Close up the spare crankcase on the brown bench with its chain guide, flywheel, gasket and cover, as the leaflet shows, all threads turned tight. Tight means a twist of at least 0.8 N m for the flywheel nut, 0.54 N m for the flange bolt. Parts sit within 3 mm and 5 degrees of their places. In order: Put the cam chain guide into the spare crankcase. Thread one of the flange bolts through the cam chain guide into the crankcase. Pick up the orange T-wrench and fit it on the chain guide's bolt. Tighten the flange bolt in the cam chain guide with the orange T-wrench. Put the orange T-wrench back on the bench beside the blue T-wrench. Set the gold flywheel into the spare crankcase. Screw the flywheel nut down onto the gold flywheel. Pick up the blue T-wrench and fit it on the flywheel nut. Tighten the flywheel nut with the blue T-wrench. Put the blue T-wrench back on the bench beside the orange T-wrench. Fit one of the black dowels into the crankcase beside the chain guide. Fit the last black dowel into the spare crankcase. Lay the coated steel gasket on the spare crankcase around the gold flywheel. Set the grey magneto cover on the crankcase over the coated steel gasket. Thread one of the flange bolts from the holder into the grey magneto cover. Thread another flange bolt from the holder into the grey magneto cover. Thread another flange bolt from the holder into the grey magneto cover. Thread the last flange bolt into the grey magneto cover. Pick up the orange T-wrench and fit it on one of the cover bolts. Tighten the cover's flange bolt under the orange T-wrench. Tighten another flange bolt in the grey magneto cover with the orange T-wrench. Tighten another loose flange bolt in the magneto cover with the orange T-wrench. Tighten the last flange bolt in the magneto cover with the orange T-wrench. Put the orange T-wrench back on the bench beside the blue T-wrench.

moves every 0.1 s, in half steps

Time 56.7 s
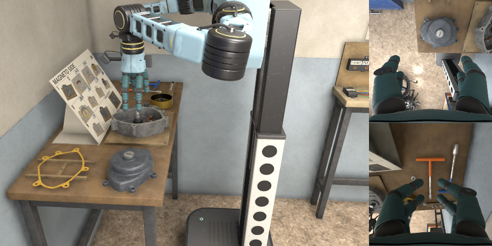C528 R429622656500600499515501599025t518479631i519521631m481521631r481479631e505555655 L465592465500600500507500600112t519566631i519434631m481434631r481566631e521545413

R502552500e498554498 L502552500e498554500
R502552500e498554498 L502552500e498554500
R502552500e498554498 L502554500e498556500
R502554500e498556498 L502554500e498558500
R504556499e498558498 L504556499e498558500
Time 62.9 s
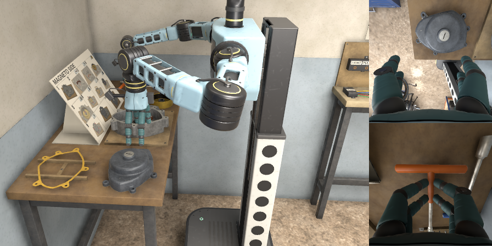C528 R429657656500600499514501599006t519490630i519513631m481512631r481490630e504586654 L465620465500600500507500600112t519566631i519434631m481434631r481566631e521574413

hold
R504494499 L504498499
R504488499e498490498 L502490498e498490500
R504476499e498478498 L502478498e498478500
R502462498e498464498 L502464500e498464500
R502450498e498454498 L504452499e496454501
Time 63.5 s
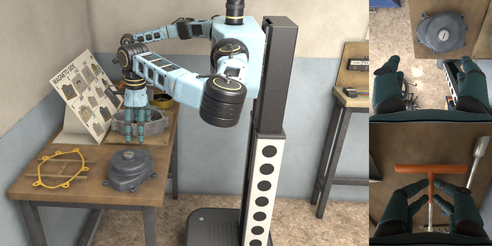C528 R429654656500600499514501599006t519490630i519513631m481512631r481490630e504583654 L465616465500600500507500600112t519566631i519434631m481434631r481566631e521571413

R502438500e498446498 L504440499e496448501
R502432500e498442500 L502436500e496446501
R504436499r500522488e498444500 L502440500e494448501
R504446499e498450498 L502448500e496450501
R502450500e498452498 L502450500e496452501
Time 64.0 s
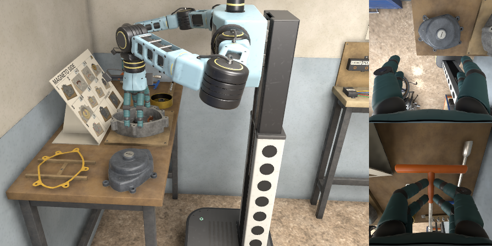C528 R429642656500600499514501599006t519490630i519513631m481512631r481489630e505572655 L465604465500600500507500600112t519566631i519434631m481434631r481566631e521560413

R502450500e497454497 L502450500e496454501
R502450498e497454497 L502452500e496454501
R503450497e497454497 L504452499e498452500
R504448499e497450497 L504450499e498448500
R502446500e497446497 L504446499e498446500
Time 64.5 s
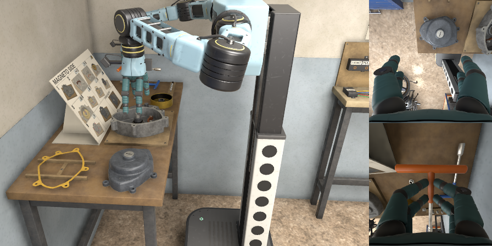C528 R429631656500600499514501599006t519490630i519513631m481512631r481489630e505561655 L465594465500600500507500600112t519566631i519434631m481434631r481566631e521550413

R502444500e495444497 L502446500e498446500
R502440498e498444498 L502444500e496446501
R502442500e498446498 L502444498e496446501
R504442499e498448498 L502444498e498446500
R504446499e498448498 L504448499e498446500
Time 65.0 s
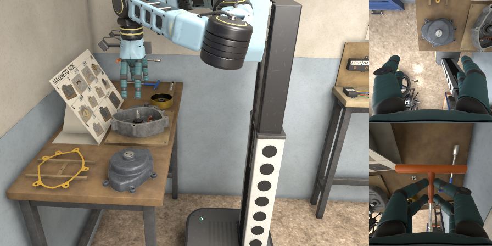C528 R429620656500600499514501599006t519490630i519513631m481512631r481489630e505550655 L465582465500600500507500600112t519566631i519434631m481434631r481566631e521538413

R504446499e498448498 L504448499e498448500
R502446500e495450497 L504450499e496450501
R502448500e495452497 L502450500e496452501
R502456500e495454497 L502458500e498452500
R502468498e495462495 L502470500e498460500
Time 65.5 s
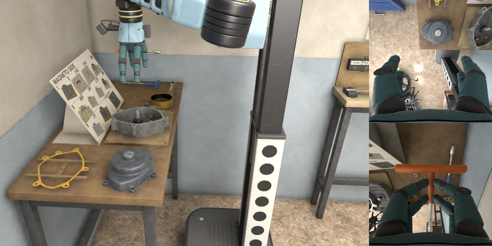C528 R429609656500600499514501599006t519490630i519513631m481512631r481489630e504539655 L465571465500600500507500600112t519566631i519434631m481434631r481566631e521528413

hold
R504492499
hold
hold
Rt500515493i500474486r500521489
Re493482497
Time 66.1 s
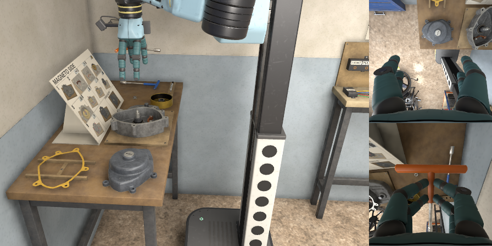C528 R429608656500600499514501599006t519490630i519513631m481512631r481489630e504536655 L465570465500600500507500600112t519566631i519434631m481434631r481566631e521525413

R502496498e489470496
Re487462495
Re489462494
R512482499
R529458500
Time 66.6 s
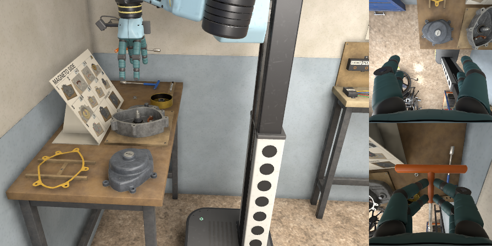C528 R429608656500600499514501599006t519490630i519513631m481512631r481489630e503529654 L465570465500600500507500600112t519566631i519434631m481434631r481566631e521524413

R549436498
R569426495
R576432490
R571448480
R548474465499492506500
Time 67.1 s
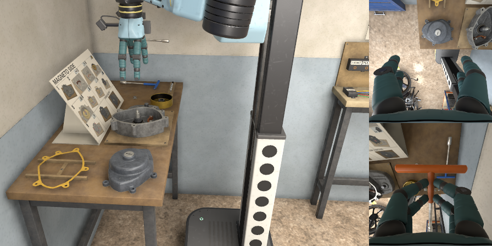C528 R442595654499600499514501599006t519490630i519513631m481512631r481489630e517525662 L465570465500600500507500600112t519566631i519434631m481434631r481566631e521524413

R512506444498476521500
R481534422497458533500
R458554399495448542500
R449562380489444545500
R452560365486444548500e476518491
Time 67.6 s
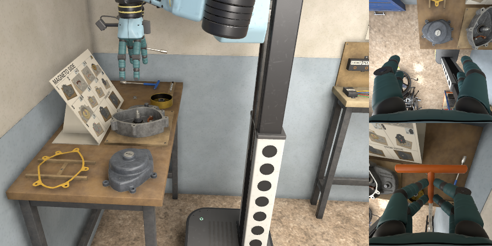C528 R437601638478597494487503599006t519490630i519513631m481512631r481489630e520527663 L465570465500600500507500600112t519566631i519434631m481434631r481566631e521524413

R465554356483444547500
R478544349480444547500
R495534346477444546500
R508524341473446547500
R523512340471448545500
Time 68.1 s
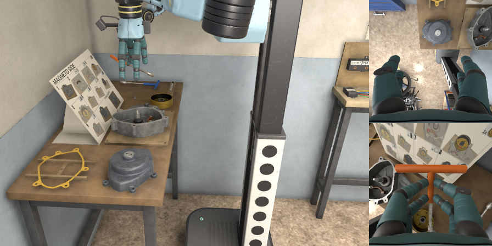C528 R432611609457585471451505587006t519490630i519513631m481512631r481489630e515532661 L465570465500600500507500600112t519566631i519434631m481434631r481566631e521524413

R535502341467450544500e481528488
R550492344464452541500
R562482350461454539500
R575472355459456538500
R585460363455460538500
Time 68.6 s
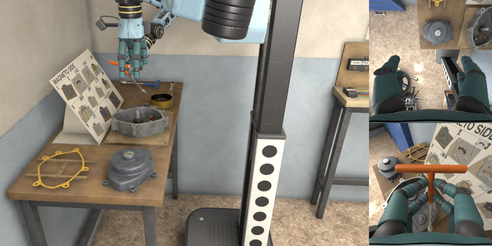C528 R441609573452556433421504561006t519490630i519513631m481512631r481489630e512538659 L465570465500600500507500600112t519566631i519434631m481434631r481566631e521524413

R595450373453462537500
R603442381448466534500
R606438395446468532500
R600442413443472531500
R586460434450478525500
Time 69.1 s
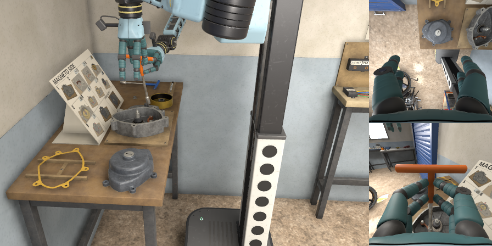C528 R459598550460520410409500541006t519490630i519512631m481512631r481489630e510545656 L465570465500600500507500600112t519566631i519434631m481434631r481566631e521524413

R566488455468486515500
R543516472485492507500
R522540487
R511546496
R504536501
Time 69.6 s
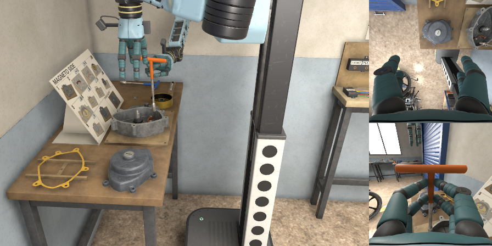C528 R470600542467500406406499533006t519490630i519513631m481512631r481489630e508553651 L465570465500600500507500600112t519566631i519434631m481434631r481566631e521524413

R502520502
hold
hold
hold
R490508502
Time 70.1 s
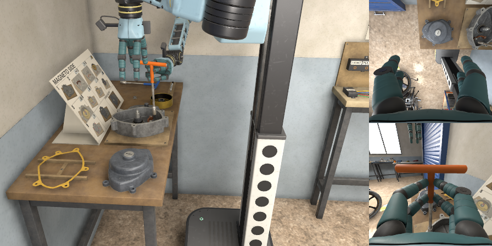C528 R470602542467500406406499533006t519490630i519513631m481512631r481489630e507554650 L465570465500600500507500600112t519566631i519434631m481434631r481566631e521524413

R480520502498502502500
R480530502
R488532503
R497526503
R502518502
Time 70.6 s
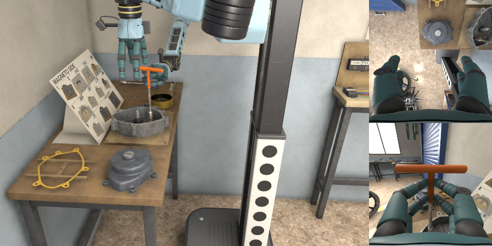C528 R467608543467499406406498533006t519490630i519513631m481512631r481489630e505557647 L465570465500600500507500600112t519566631i519434631m481434631r481566631e521524413

R504510501
hold
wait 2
R502500500
R502502502
R502502502
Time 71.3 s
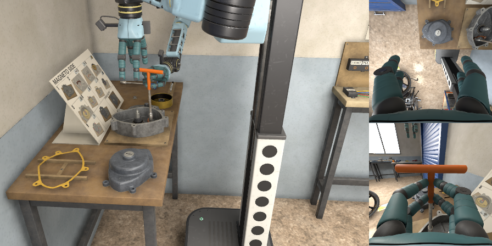C528 R467610543466499406406498534006t519490630i519513631m481512631r481489630e505557647 L465570465500600500507500600112t519566631i519434631m481434631r481566631e521524413

R502502502i500474485m500474486r500520490
R502506502
R502508502
R502508502
hold
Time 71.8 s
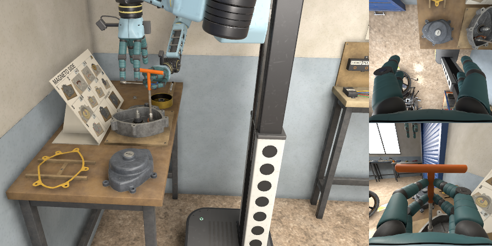C528 R467610543467499406406498533006t519490630i519512630m481512631r481489631e505558646 L465570465500600500507500600112t519566631i519434631m481434631r481566631e521524413

hold
hold
R500504502
R500502502502498498500
R500502502502490498500
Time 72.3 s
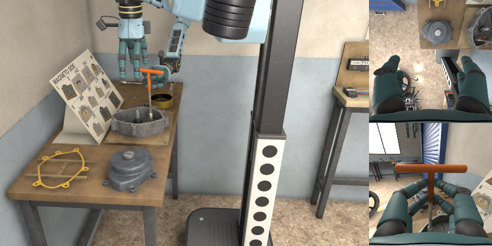C528 R467610543467499406406498533006t519490630i519512630m481512631r481489631e505558646 L465570465500600500507500600112t519566631i519434631m481434631r481566631e521525413

R498502502500480500500
R498502502500478500500
R498502502500482500500
R502502502502500500500
R506502501500518500500
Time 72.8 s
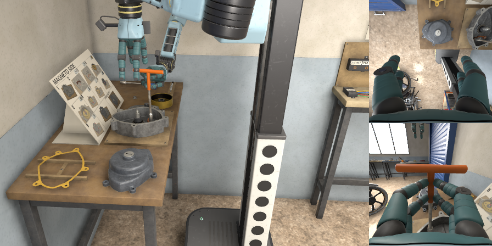C528 R467610543478499403403498522006t519490631i519512630m481511631r481489631e501555644 L465570465500600500507500600112t519566631i519434631m481434631r481566631e521525413

R510502500500534500500 L504498501
R512502499500538500500
R508500500500532500500
R506500501500522500500
R502500502500504500500
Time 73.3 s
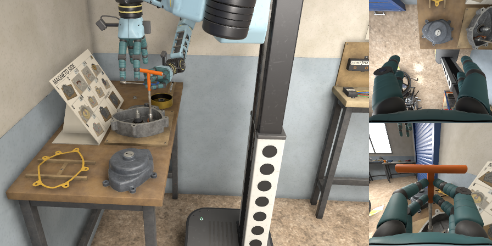C528 R467610543456499410410498544006t519490631i519512630m481511631r481489631e510561647 L465570465500600500507500600112t519566631i519434631m481434631r481566631e521524413

R500500502500488498500
R500498502500480498500
R498498502500480500500
R500500502500486500500
R502504502
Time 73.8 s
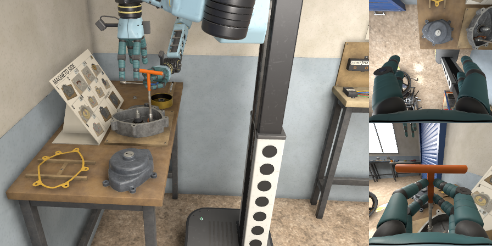C528 R467610543465500407407498535006t519490631i519512630m481511631r481489631e506559647 L465570465500600500507500600112t519566631i519434631m481434631r481566631e521524413

hold
hold
hold
hold
R502502502 L499502515500486500500t500488500i500512500m500512500r500488500
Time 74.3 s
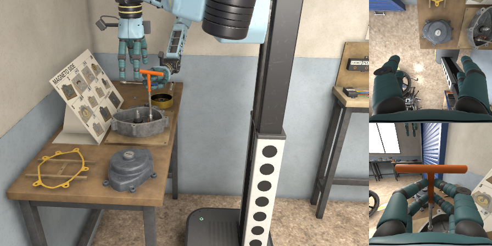C528 R467611543467500406406498533006t519490631i519512630m481511631r481489631e506559646 L465570465500600500506500600112t519566631i519434631m481434631r481566631e521524413

R502506502 L498504529500470500500
L495506544500452500500t500489500i500511500m500511500r500489500
R502504502 L493508553500440500500t500489499i500510499m500510499r500490499
L492510557500432500500t500489500i500511500m500511500r500489500
L493510561500428500500t500489500i500511500m500511500r500489500
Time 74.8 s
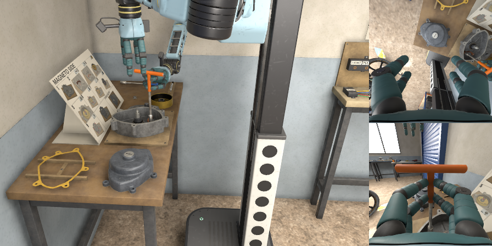C528 R467611543467499406406498533006t519490631i519512630m481511631r481489631e506559646 L464571473500600500473500596080t519547631i519451631m481451631r481549631e513525415

L496510564500428500500t500488500i500512500m500512500r500488500
L496510566500426502500t500488500i500511500m500511500r500489500
L498512566500426502500t500488500i500511500m500511500r500489500
L498512568500426502500t500488500i500512500m500512500r500488500
L500512567502428500500t500488500i500512500m500512500r500488500
